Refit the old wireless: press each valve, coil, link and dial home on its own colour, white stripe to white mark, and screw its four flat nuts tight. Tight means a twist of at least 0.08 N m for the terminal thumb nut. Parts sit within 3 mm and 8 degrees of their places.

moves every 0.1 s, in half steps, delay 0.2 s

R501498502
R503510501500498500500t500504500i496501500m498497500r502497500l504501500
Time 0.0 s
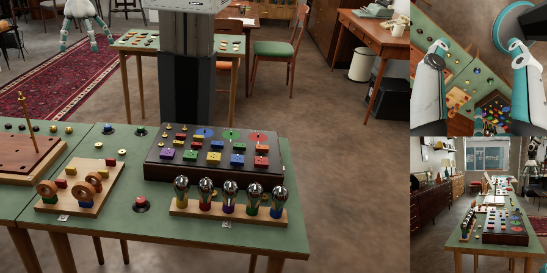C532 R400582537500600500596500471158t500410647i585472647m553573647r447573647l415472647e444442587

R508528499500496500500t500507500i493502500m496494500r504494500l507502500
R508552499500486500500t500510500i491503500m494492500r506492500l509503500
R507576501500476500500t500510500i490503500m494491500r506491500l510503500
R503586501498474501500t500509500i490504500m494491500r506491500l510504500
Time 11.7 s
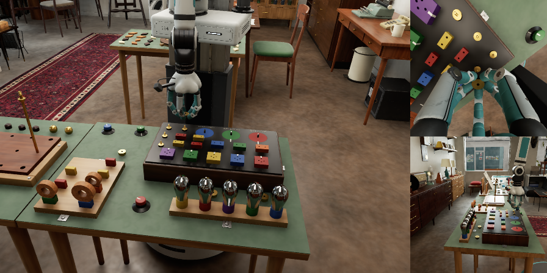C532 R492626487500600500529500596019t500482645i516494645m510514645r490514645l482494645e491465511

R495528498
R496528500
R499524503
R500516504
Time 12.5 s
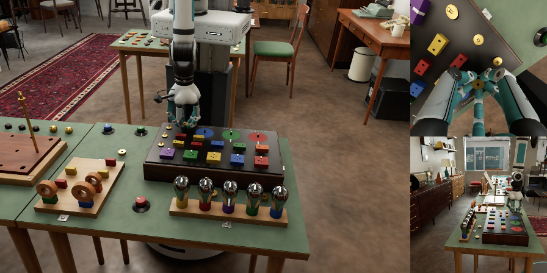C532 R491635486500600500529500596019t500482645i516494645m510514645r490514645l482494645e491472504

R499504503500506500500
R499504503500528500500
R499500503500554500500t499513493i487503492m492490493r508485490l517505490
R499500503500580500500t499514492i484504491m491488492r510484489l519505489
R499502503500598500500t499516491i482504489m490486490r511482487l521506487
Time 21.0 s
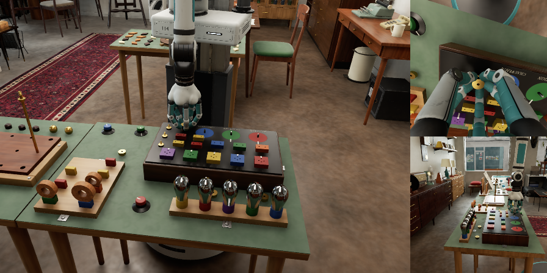C532 R491635486500600500553500415018t500483645i515495646m510513646r491516647l482496646e491472504

R497498503500604500500
R495498504500604500500m484481484
R495498504500604500500
R495498504500604500500i478508486m484482485l522506486
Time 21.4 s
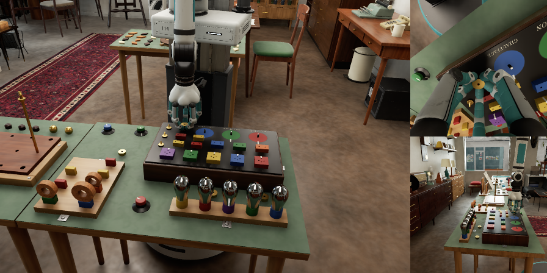C532 R491635485500600500478500402018t500483646i516495646m511513646r491515647l482495646e491472504

R496498506500604500500
R496498506500604500500
R496498506500604500500i478509485
R496498506500604500500
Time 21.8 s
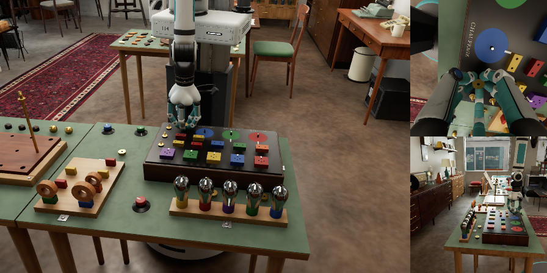C532 R491635485500600500416500446018t500483646i516495646m510513646r491515647l482495646e491472504

R498498505500604500500
R498498505500604500500
R498498505500602500500
R499498507500602500500
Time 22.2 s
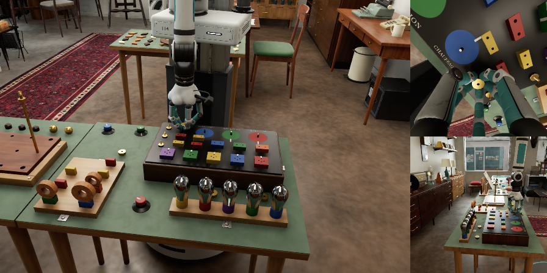C532 R491635485500600500402500521018t500483646i516495646m510513646r491515647l482495646e491472503

R499498507500604500500
R498498505500604500500
R498498505500602500500
R498498505500570500500
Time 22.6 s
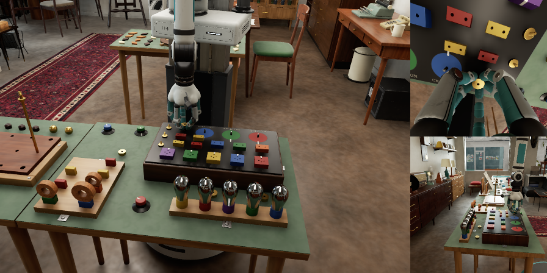C532 R491635485500600500444500583018t500483646i516495646m510513646r491515647l482495646e491472503

Rt501516491r511479486l522507486
hold
hold
Rt500510495i486506492m490489492r507487492l514505492
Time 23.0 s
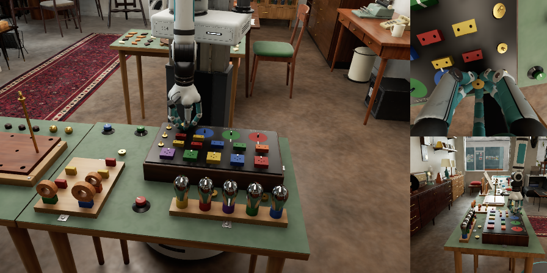C532 R491635485500600500473500596018t500482646i516495646m510513646r490515647l482495646e491472503

R500498504500496500500t500502499i498501499m498498499r502498499l503501499
R500498504500494500500t500499500i501500500m501500500r500501500l500499500
R500498504502490499500m501501500l499500500
R500498504502478499500t500499499i500500499r500500499
R500498504500460500500i500500499m500501499r499501499l499500499
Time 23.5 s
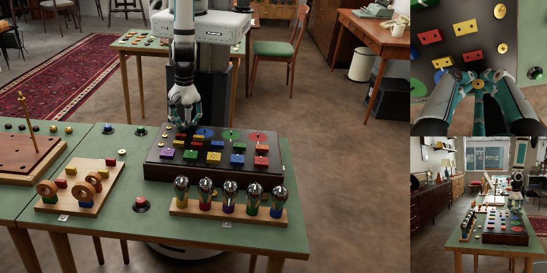C532 R491635486500600500470500595022t500481646i517494647m511514647r490516647l481494647e491472504

R500498504500432500500t500497499i503499499m502503499r497503499l496499499
R499498503500408500500t500496500i505498499m503505500r496504500
R498498501499396498500t500495500i505497499l497499500
R498500501499394498500t500497501i504498500l499499501
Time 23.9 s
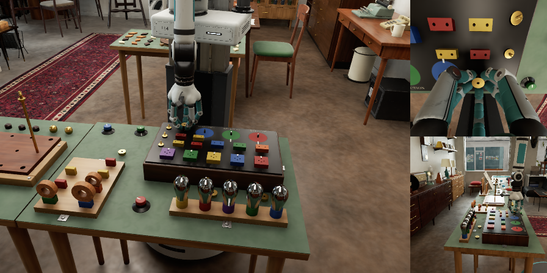C532 R491635486500600500436499577026t500478646i520494646m512516646r488517646l479494646e491472504

R498500501500390500500t500500501i501499501
R499498503500392500500i500500501
R499498503500394500500t500501500
R499498503500394500500
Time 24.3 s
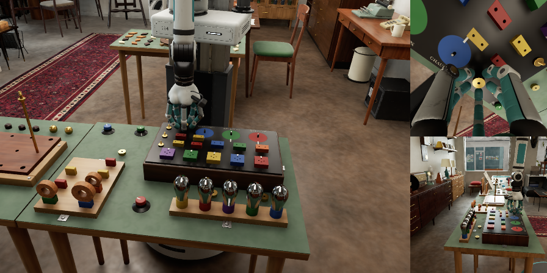C532 R491635486500600500400500508033t500475647i524492646m514520647r486520646l477493647e491472504

R498498501500394500500
R498498501500394500500
R499498503500394500500
R499498503500394500500
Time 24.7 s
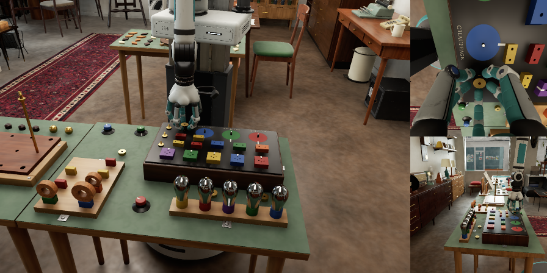C532 R491635486499600500424500435033t500475647i524492647m514520647r486520647l477493647e491472504

R499498503500394500500
R499498503500394500500
R499498503502394499500
R498500501502394499500
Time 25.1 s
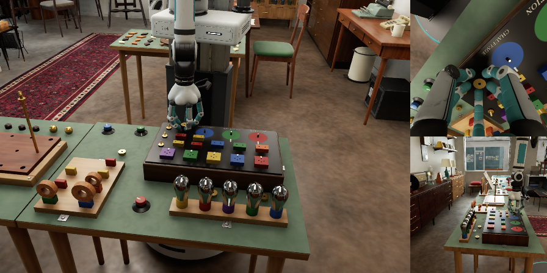C532 R491635486499600500494500400033t500475647i524492647m514520647r486520647l477493647e491472504

R498500501499394498500
R499498503499394498500
R499498503500392500500
R499498503500392500500
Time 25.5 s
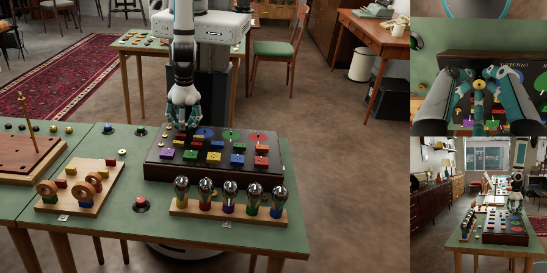C532 R491635486500600500566500425033t500475647i524492647m514520647r486520647l477493647e491472504

R499498503500394500500
R498498501500394500500
R498498501500394500500
R499498503500394500500
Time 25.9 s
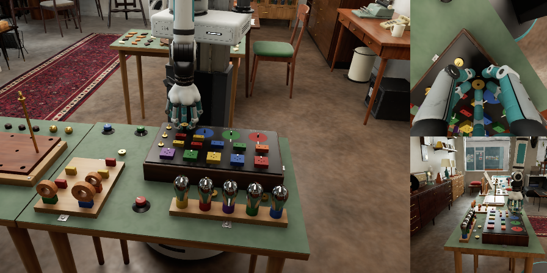C532 R491635486500600500600500496033t500475647i524492647m514520647r486520647l477493647e491472504

R499498503500398500500
R499500503499430498500
R499500503499472498500
R499498503
